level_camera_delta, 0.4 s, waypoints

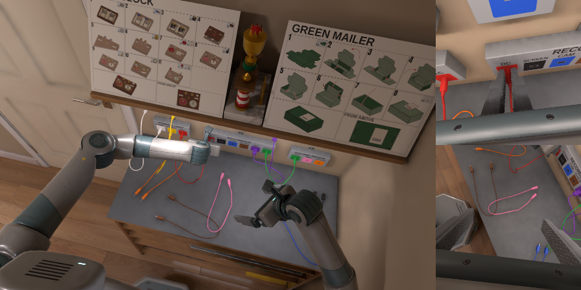R 154 945 356, -36 86 35, 70 0 71, 128. L 11 1146 724, 15 73 67, 97 0 -22, 12. Base. Camera 1285, 4 85 52, 100 -4 0

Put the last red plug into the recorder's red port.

R500500499 L500500499500500500516 B500500500
